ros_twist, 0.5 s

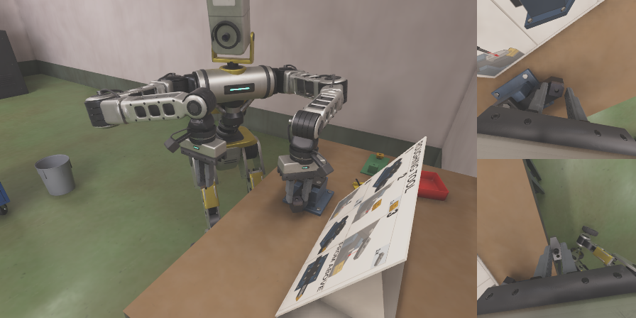R 442 -223 122, 0 0 -100, -82 -58 0, 17. L 537 4 75, 0 0 -100, -17 -99 0, 34. Base. Camera 1029 -356 524, -81 31 -49, 36 93 1

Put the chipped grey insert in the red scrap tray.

right_twist: {linear: {x: 0.000, y: 0.000, z: 0.000}, angular: {x: 0.00, y: 0.00, z: 0.00}}
right_gripper: {position: 0.000}
left_twist: {linear: {x: 0.001, y: 0.003, z: 0.035}, angular: {x: 0.00, y: 0.00, z: 0.00}}
left_gripper: {position: 0.000}
cmd_vel: {linear: {x: 0.000, y: 0.000}, angular: {z: 0.000}}
